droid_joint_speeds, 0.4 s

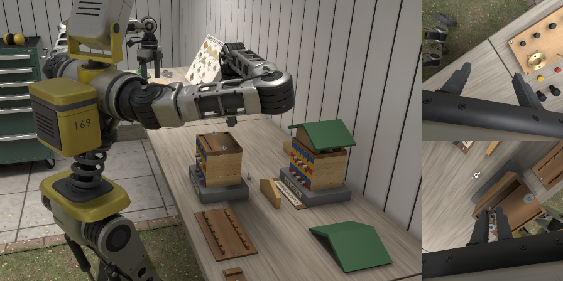R joints 114 62 -98 125 -74 94 -55, 347 -232 220, 1 -1 -100, -89 -46 -1, 14. L joints 116 54 -108 91 -75 93 -41, 470 305 232, 0 0 -100, 97 25 0, 74. Torso joints 437. Base. Camera -539 -956 666, 67 62 -41, 68 -73 1

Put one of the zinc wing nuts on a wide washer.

[-0.01, -0.36, -0.01, 0.11, 0.03, -0.17, -0.32, 0.91, 0.00, 0.00, 0.00, 0.00, 0.00, 0.00, 0.00, 0.33, 0.000, 0.000, 0.000, 0.000]
